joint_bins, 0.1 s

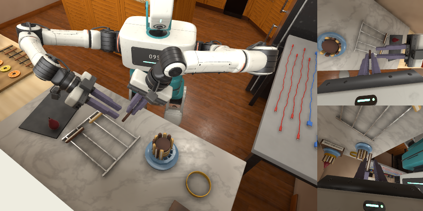R joints 118 60 -103 109 -38 61 127, 416 -96 1061, 0 76 -65, -100 -4 -5, 27. L joints 124 25 -97 92 -48 71 68, 420 -34 1091, 0 -47 -88, 3 -88 47, 9. Torso joints 288. Base. Camera 812 98 1618, -63 -6 -77, -15 99 5

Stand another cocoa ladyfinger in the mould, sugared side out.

125 129 134 127 123 137 98 54 132 128 124 124 130 133 142 13 128 128 128 128
